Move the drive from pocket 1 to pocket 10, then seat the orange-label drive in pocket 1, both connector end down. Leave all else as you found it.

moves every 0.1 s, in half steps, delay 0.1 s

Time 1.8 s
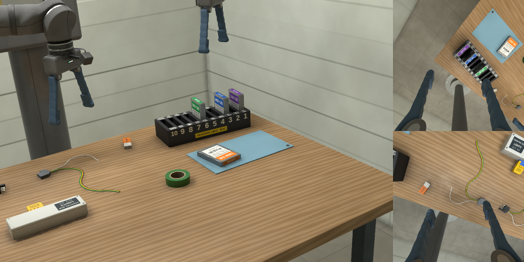C523 R407624582500600500454500411124e325553567 L505600646500600500455500411124e490510724

hold
L502500501
L505498503500496500500
L515496511498492499500
L524492518498486499500
L533492527496480500500e502520538
L540492536496474500500e501528547
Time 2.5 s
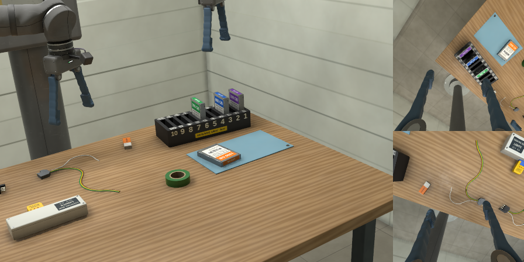C523 R407624582500600500454500411124e325553567 L508599648501600499461499408124e490512728

L547494542495468502500e502536554
L551496549494464503500e501542556
L551502552494460506500e503550557
L549508552494458506500e504560555
L545518550495458509500e504568550
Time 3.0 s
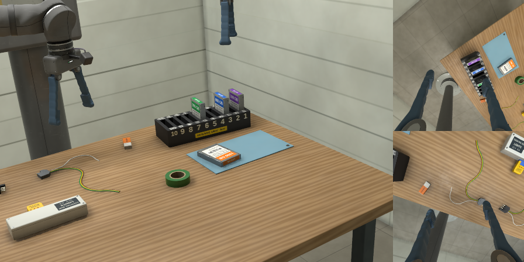C523 R407624582500600500454500411124e325553567 L519599659498600494487493401124e491522740

L537526544494458510500e505576544
L531536535495458513500e507584533
L521542523497460514500e509590521
L514548508498464515500e512594507
L506550494500468516500e514594492
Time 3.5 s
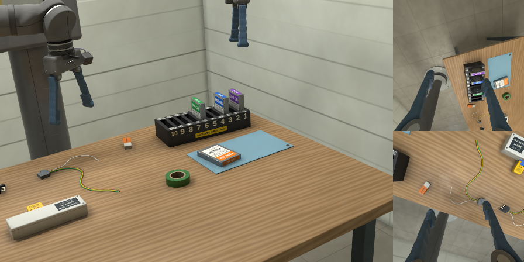C523 R407624582500600500454500411124e325553567 L525606665491599488518490402124e492540747

L498550478500472516500e514594478
L493546464501476514500e515588465
L489540450502480513500e515580453
L486532439503484511500e517568441
L484526434504488509500e516558434
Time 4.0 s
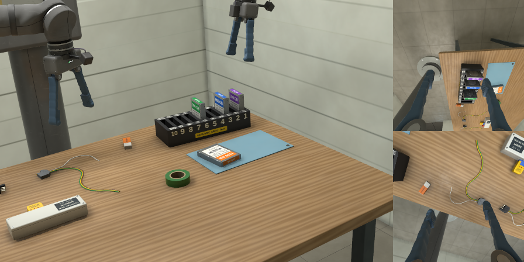C523 R407624582500600500455500411124e325553567 L524615658482597486536494407124e496558740

L483518431505490507500e516546431
L483510431505492503500e513534432
L485502432506494501500e512524433
L487498438e509516439
L489494446505498498500e508510445
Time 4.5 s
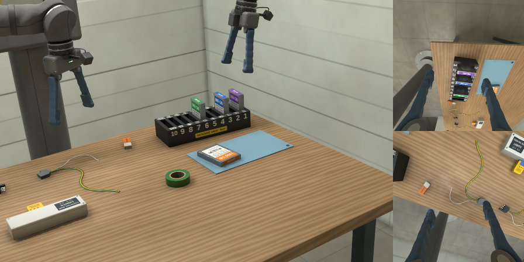C523 R407624582500600500454500411124e325553567 L520618643480597489542499409124e498565725

L490492456504498497500
L492492466
L495494476
L497496485501500498500
hold
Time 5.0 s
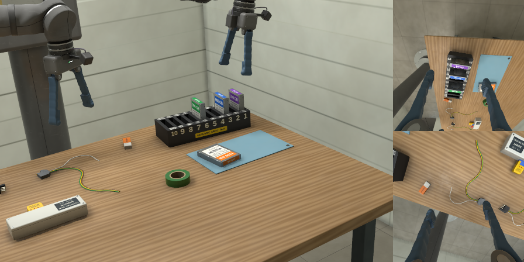C523 R407624582500600500454500411124e325553567 L519616636481598491542500409124e499566718

hold
hold
L500500500500500500464
hold
hold
hold
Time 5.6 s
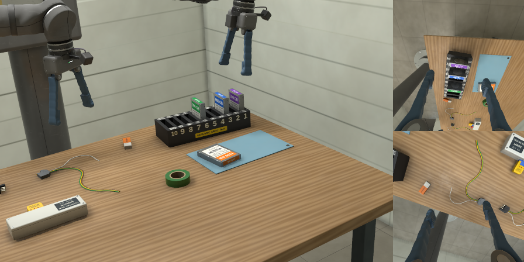C523 R407624582500600500454500411124e325553567 L519616636481598491543500410105e499566717

hold
hold
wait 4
L500514500
L502534501
L501564503
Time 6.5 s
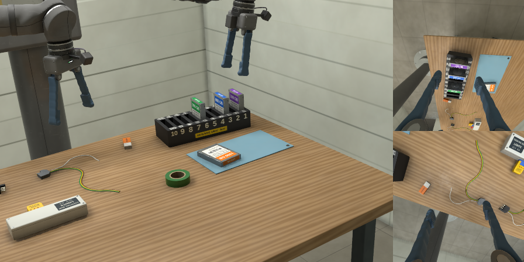C523 R406624582500600500454500411124e325553567 L519618636481598491543500410088e499567718

L501588503500500500493
L499596502
L500592500500500500489
L500574500
L500556500
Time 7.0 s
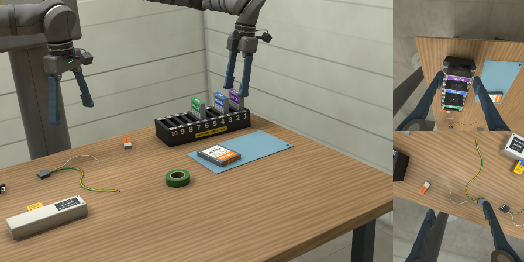C523 R407624582500600500454500411124e325553567 L519637636481598492542501409077e497574718

L500532500
L500516500498500499500
hold
L500500500498500499477
L500500500500500500500
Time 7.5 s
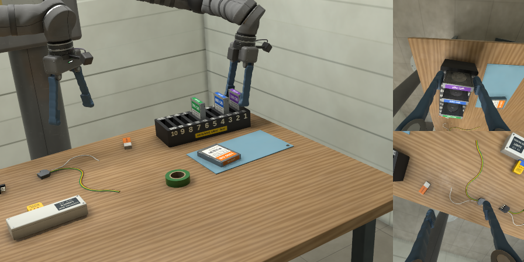C523 R407624582500600500454500411124e325553567 L519641636481598491543500410077e497575718

hold
L500500500
hold
hold
hold
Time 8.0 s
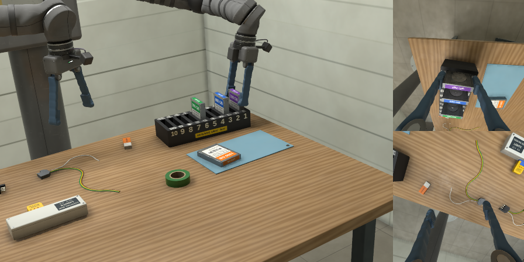C523 R407624582500600500454500411124e325553567 L519641636481598491543500410068e497575718

hold
L500480500
L500460500
L500430500
L500410500
L500392500
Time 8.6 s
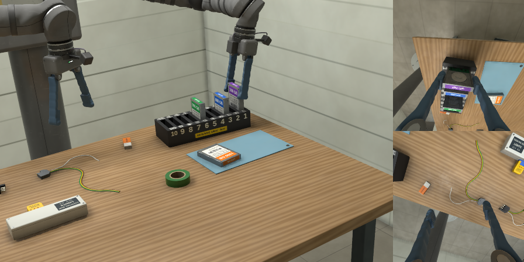C523 R407624582500600500454500411124e325553567 L519631636481598491543500410068e498571719

L497382498
L482398492
L460424482
L427458466
L399480451
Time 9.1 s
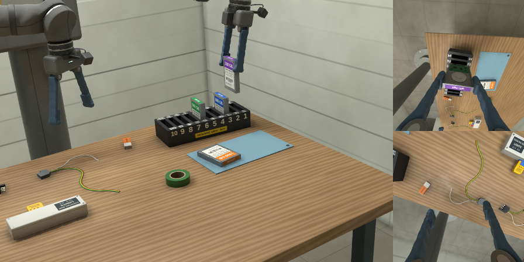C523 R407624582500600500454500411124e325553567 L513612634482598491543500410068e499565717

L381494443
L374498439e498518458
L371500439
L369500438
L373502440
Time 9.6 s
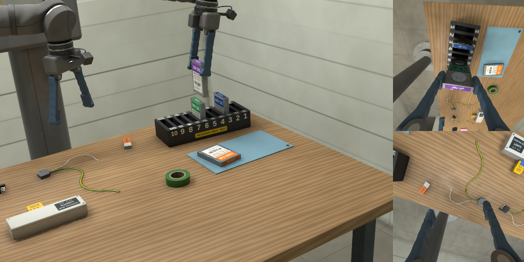C523 R407624582500600500454500411124e325553567 L487612621482598491543500410068e499567708

L378510443e495506435
L400536453e493512448
L425560465
L458572481
L480566491
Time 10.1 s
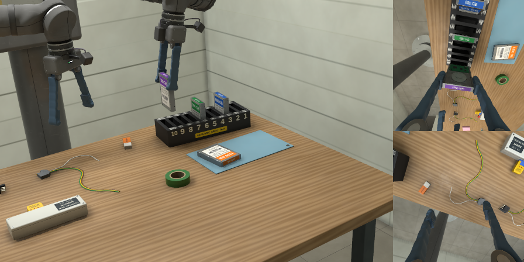C523 R407624582500600500454500411124e325553567 L467620611481598492543500410068e497571697

L495544497
L500524500
L500510500
hold
hold
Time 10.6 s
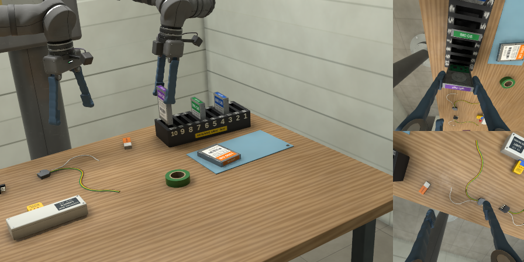C523 R407624582500600500454500411124e325553567 L466627611481598491543500410068e497574698

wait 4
L500500500
L502504501
L502506501
L502506501
L500506500
L500506500
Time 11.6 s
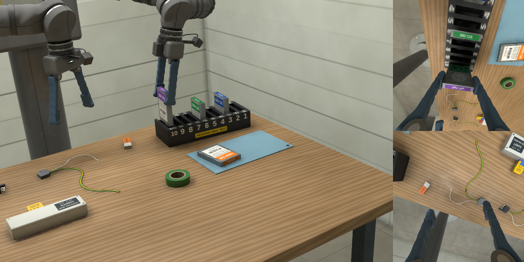C523 R407624582500600500454500411124e325553567 L466628611481598491543500410068e496575698

L500508500
L500510500
L500510500
L500512500
L500512500
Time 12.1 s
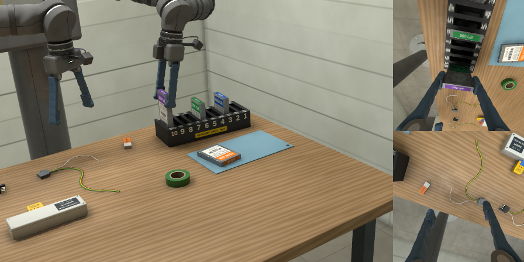C523 R407624582500600500454500411124e325553567 L466630611481598491543500410068e496576698

L500512500
L500512500
L500512500
L500512500
L500512500
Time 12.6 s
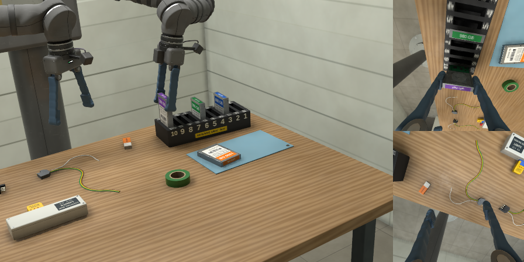C523 R407624582500600500454500411124e325553567 L466633611481598491543500410068e496577698

L500512500
L500512500
L500512500
L500512500
L500512500
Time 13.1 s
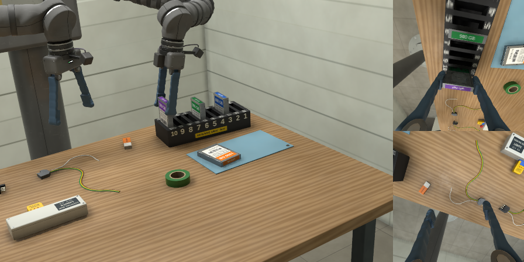C523 R407624582500600500454500411124e325553567 L466635611481598491543500410068e495579698

L500512500
L500512500
L500512500
L500512500
L500512500
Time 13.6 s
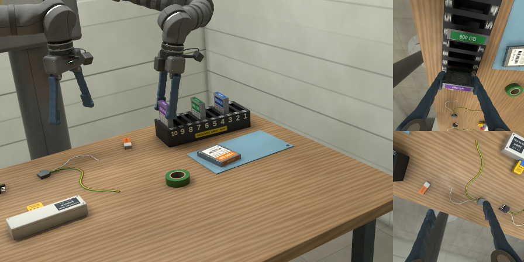C523 R407624582500600500454500411124e325553567 L466638611481598491543500410068e495580699

L502512501
L502512501
L500510500
hold
hold
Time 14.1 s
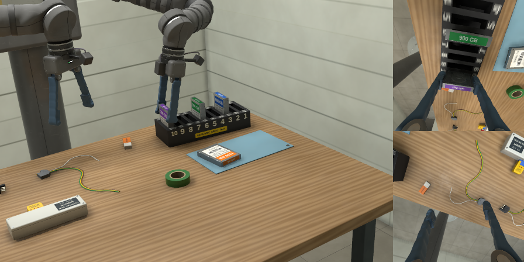C523 R407624582500600500454500411124e325553567 L466641611481598491543500410068e495581699

L500498500
hold
hold
hold
L500500500500500500519
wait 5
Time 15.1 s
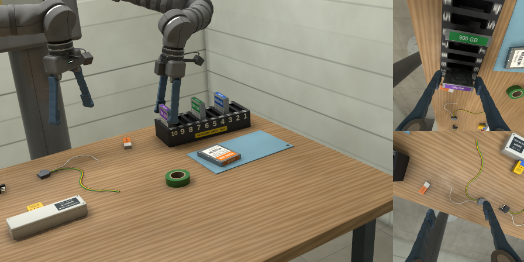C523 R407624582500600500454500411124e325553567 L466641611481598491543500410087e495581699

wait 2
L500484500
L500464500
L503436499500502500500
L507424495500506500500
L516438484499516497500
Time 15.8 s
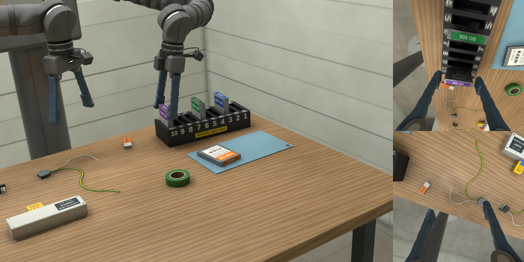C523 R407624582500600500454500411124e325553567 L467634611481598491542500409087e496577698

L527462472500526496500
L539488460499538493500
L546500455499544493500
L548510451498546492500
L548514451498548492500
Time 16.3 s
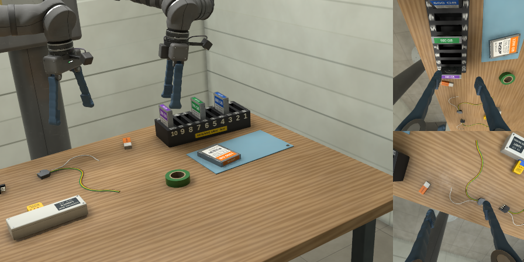C523 R407624582500600500454500411124e325553567 L474628604483598495520498402087e494575688

L547518453498548492500e477520443
L547522453498548492500
L546526455496546491500
L546528455497546489500
L545532456497548489500
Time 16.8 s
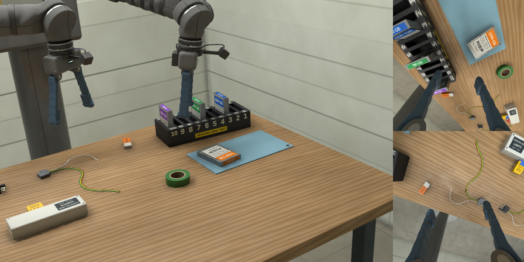C523 R407624582500600500454500411124e325553567 L484632594487599499485496401087e489579676

L543534455497548489500
L543536455497548489500
L543538455497548489500
L543540455496548491500
L544542458496546491500
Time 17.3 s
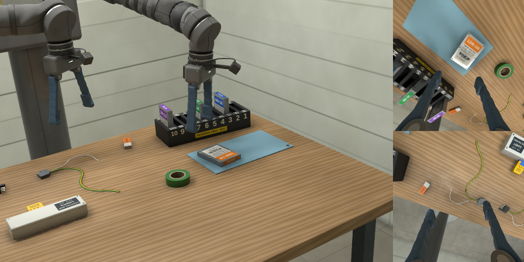C523 R407624582500600500454500411124e325553567 L493639584493600501450497413087e482582665

L544542458497546489500
L541540459497546489500
L534532464496538491500
L526524473497528494500
L516516484498516495500
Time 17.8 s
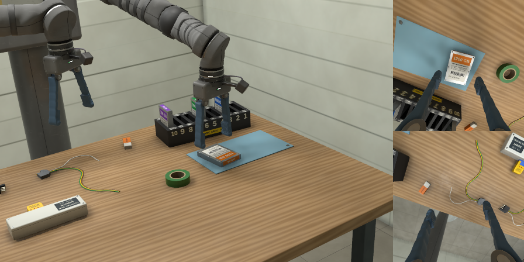C523 R406624582500600500454500411124e325553567 L501648576498600501425499434087e475581654

L508510491
L504506497
hold
hold
hold
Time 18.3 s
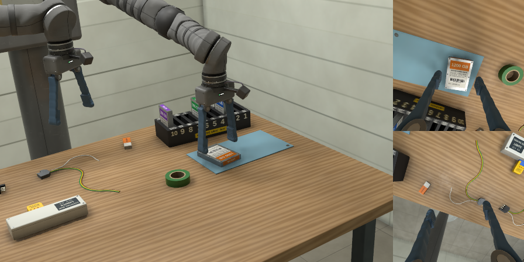C523 R407624582500600500454500411124e325553567 L502649575500600501422500438087e474581653

hold
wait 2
L500514500500500500495
L500528500500500500489
L500540500
L500540500
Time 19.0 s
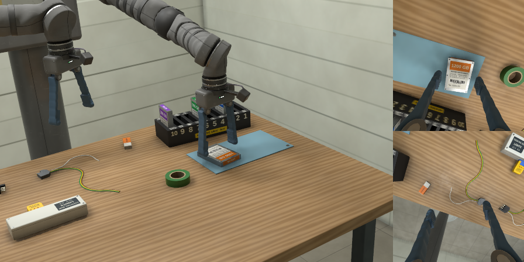C523 R407624582500600500454500411124e325553567 L503653575500600501422500437087e472582652

L502530501
L502516501498500499500
hold
L500500500498500499477
hold
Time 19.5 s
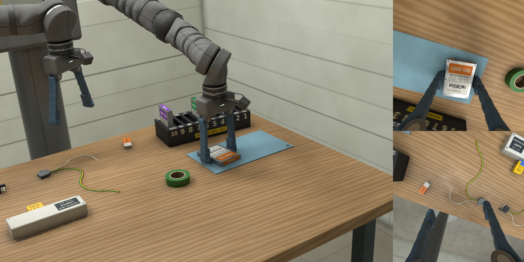C523 R407624582500600500454500411124e325553567 L503657575500600500422500437069e472584652

hold
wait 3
L500494500
L502488501500504500500
L504482505500514500500
L507482508500524500500
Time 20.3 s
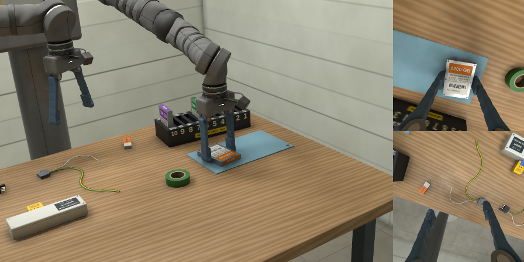C523 R407624582500600500454500411124e325553567 L503656575500600500421500438068e472583653

L509486512500534500500
L510488515500542500500
L510492515502546501500
L510494515502546501500
L508498514502546501500
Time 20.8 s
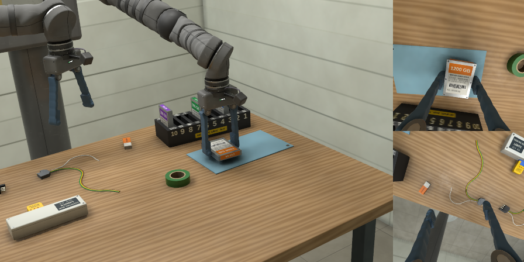C523 R407624582500600500454500411124e325553567 L505653578500600500407500462068e475583656

L510498515500546500500
L510500515500546500500
L512500516500546500500
L510500515500546500500
L510498515500546500500
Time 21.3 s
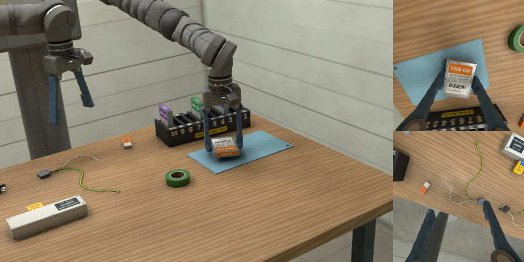C523 R407624582500600500454500411124e325553567 L507653581500600500400500496068e477584659

L510498515500546500500
L510498515500546500500
L510498515500546500500
L510500515500546500500
L510500515500546500500
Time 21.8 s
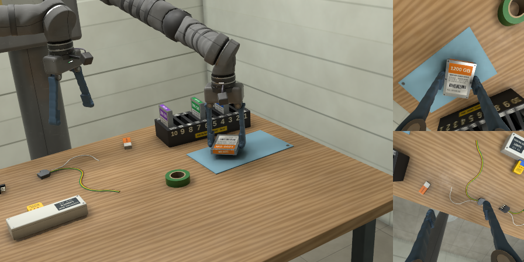C523 R407624582500600500454500411124e325553567 L509653584500600500405500530068e479585662

L510500515500546500500
L511498513500546500500
L511498513500546500500
L509498512500546500500
L510498515500548500500
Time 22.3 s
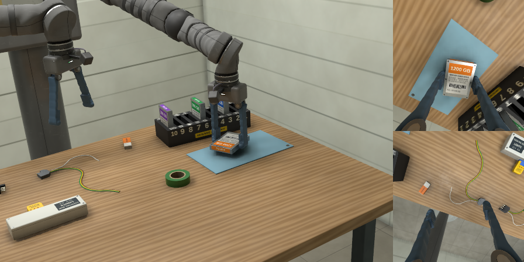C523 R407624582500600500454500411124e325553567 L511653587500600500420500561068e480586665

L510500515500548500500
L512502516500546500500
L510508515500540500500
L510514515500534500500
L508516511500522500500
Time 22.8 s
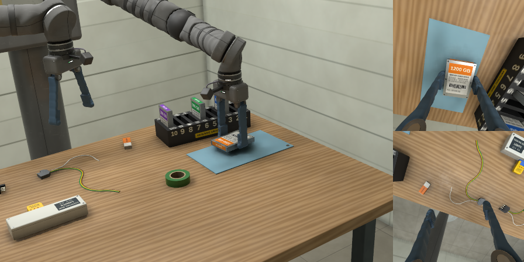C523 R407624582500600500454500411124e325553567 L514654590500600500445500583068e482587668

L505516507500512500500
hold
hold
hold
hold
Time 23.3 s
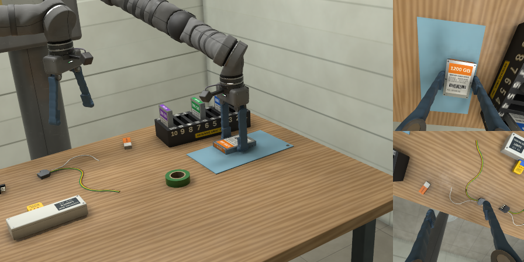C523 R407624582500600500454500411124e325553567 L514657592500600500451500587068e481588668

hold
hold
hold
L500500500500500500519
hold
hold
L500500500
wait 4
L498498499503500495500
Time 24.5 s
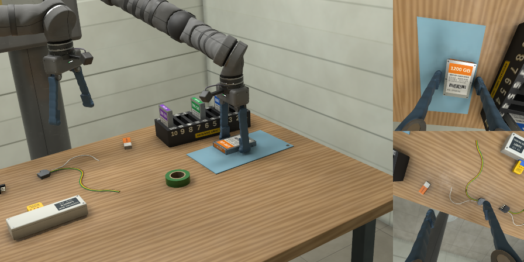C523 R407624582500600500454500411124e325553567 L514657591500600500451500587087e481588668

L497496498507500488500
L493494496514500476500
L490492494519500467500
L488492493522500460500
L488492493523500458497
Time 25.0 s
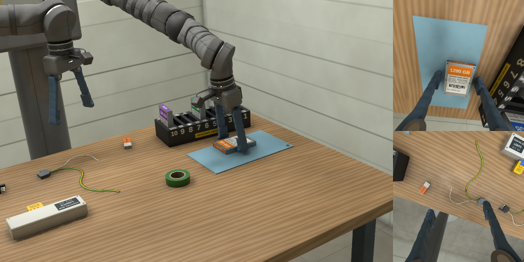C523 R407624582500600500454500411124e325553567 L513656591517598510451500587087e479588665

L488492493523500458500
L488494493523500458495
L486496492524500456500
L488498493524500456500
L486498492524500456500
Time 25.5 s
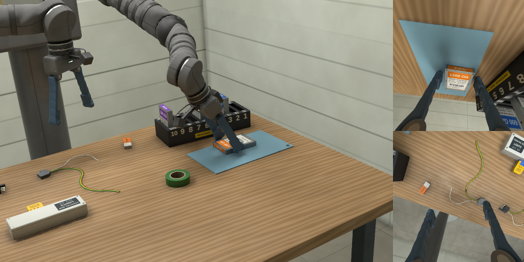C523 R407624582500600500454500411124e325553567 L510655589547585526451500587082e471589655

L488500493522500460496
L490502494520500465500
L491502495515500474500
L495500497
L497500498504500493500
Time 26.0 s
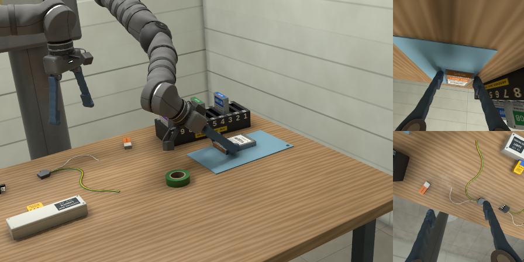C523 R407624582500600500454500411124e325553567 L508655588564568536451500587078e460591646

hold
L500500500500500500475
hold
hold
hold
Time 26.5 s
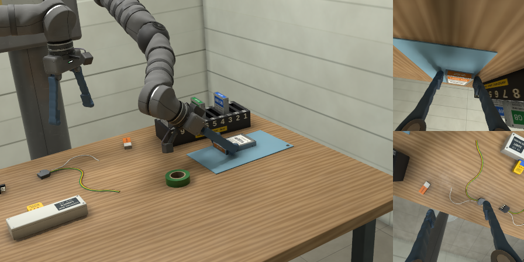C523 R407624582500600500454500411124e325553567 L508655588565567536451500587069e459591645

hold
hold
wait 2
L500488500499500502500
L500474500497500505500e522488510
L501456503492500514500e544482527
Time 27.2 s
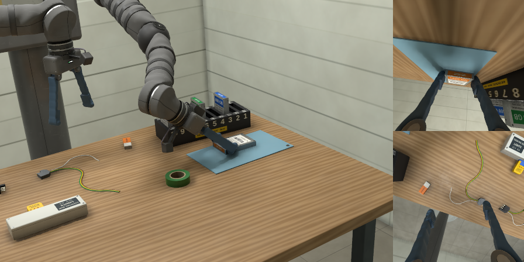C523 R407624582500600500454500411124e325553567 L508653588564568536451500587068e461591646

L502444508488500525500
L508436518483500534500
L514434528480502539500
L521438539479502541500
L526442549479502541500
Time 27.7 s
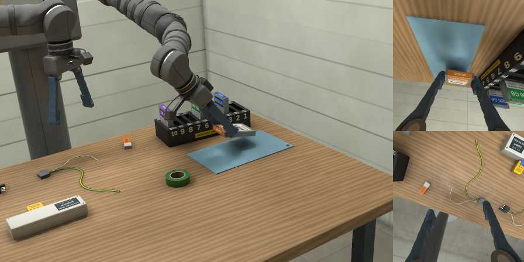C523 R407624582500600500454500411124e325553567 L510641592546585525453500588068e476586659

L529446555481500542500
L529446555479500541500
L530446558479500541500
L528446557479502541500
L530446558479502541500
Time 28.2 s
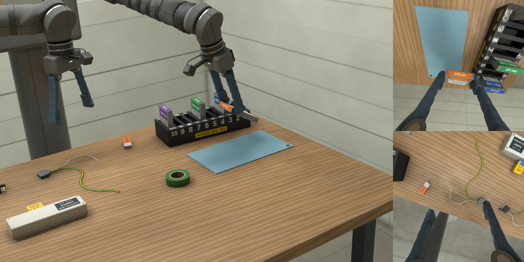C523 R407624582500600500454500411124e325553567 L516630604518598511454499589068e489581678

L529446555478502543500
L529446555478500543500
L528446557478500543500
L525448558479502541500
L523454557479502541500
